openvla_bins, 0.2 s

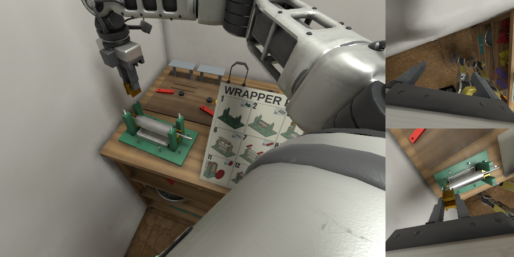R -182 -133 501, 0 63 77, 82 44 -36, 26. L -378 201 85, 0 63 78, 77 -50 41, 110. Base. Head -40 51. Camera 1341, 0 -63 -78

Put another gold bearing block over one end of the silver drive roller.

112 146 143 128 111 107 36 128 128 128 128 128 128 255 128 128 128 128 128
